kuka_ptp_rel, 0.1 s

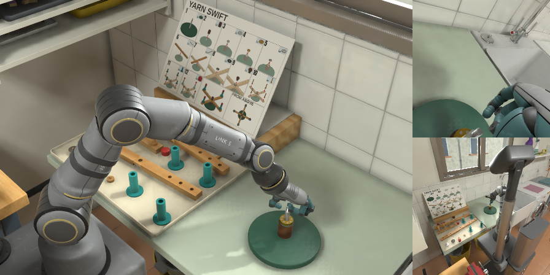R joints 42 25 13 104 -32 23 60, 490 -251 105, 11 20 -97, 49 -86 -12, 25, tips 14 13 91, 14 65 92, 5 36 62. Torso joints 579. Base. Camera -265 -717 991, 57 56 -61, 70 -72 0

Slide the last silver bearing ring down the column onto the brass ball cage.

PTP_REL {A1 0.21, A2 -0.29, A3 0.23, A4 -0.10, A5 0.31, A6 0.36, A7 -0.33}
GRIP(24.8)
